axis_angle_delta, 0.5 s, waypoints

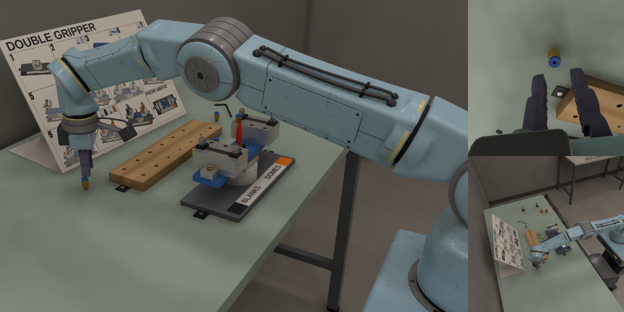R 771 -16 54, 0 1 -100, 56 -83 0, 23. Base. Camera 94 651 549, 41 -79 -45, -88 -47 2

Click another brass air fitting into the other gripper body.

position: 0.8 0.1 -2.8; rotation: 0.06 0.64 -0.77 0.1
